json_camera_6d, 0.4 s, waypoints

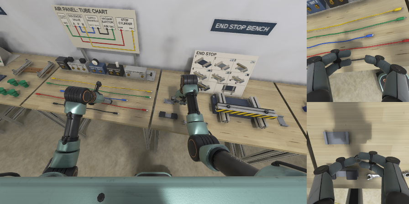R 180 4 800, 0 47 88, 99 12 -6, 6, tips 0 -14 129, 12 8 130, -12 10 131. L -295 -22 704, 4 2 100, 92 38 -4, 28, tips 0 23 129, 12 -22 130, -12 -21 131. Base. Head 0 54. Camera 1572, 0 -58 -81
{"right": {"position": [0.180, 0.004, 0.800], "rotation": [0.135, -0.876, 0.462, 0.991, 0.118, -0.065], "gripper": 0.006, "thumb": [0.000, -0.014, 0.129], "index": [0.012, 0.008, 0.130], "middle": [-0.012, 0.010, 0.131]}, "left": {"position": [-0.295, -0.022, 0.704], "rotation": [0.383, -0.924, 0.008, 0.923, 0.382, -0.042], "gripper": 0.028, "thumb": [0.000, 0.023, 0.129], "index": [0.012, -0.022, 0.130], "middle": [-0.012, -0.021, 0.131]}, "base": [0.000, 0.000, 0.000], "head": [-0.001, 0.948]}

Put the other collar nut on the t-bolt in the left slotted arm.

{"right": {"position": [0.227, -0.043, 0.735], "rotation": [0.170, -0.984, 0.055, 0.985, 0.169, -0.024], "gripper": 0.000, "thumb": [0.000, -0.010, 0.127], "index": [0.012, 0.006, 0.129], "middle": [-0.012, 0.004, 0.128]}, "left": {"position": [-0.341, 0.025, 0.703], "rotation": [-0.250, -0.942, 0.225, 0.963, -0.265, -0.040], "gripper": 0.028, "thumb": [0.000, 0.023, 0.130], "index": [0.012, -0.022, 0.130], "middle": [-0.012, -0.022, 0.131]}, "base": [0.000, 0.000, 0.000], "head": [-0.003, 0.947]}
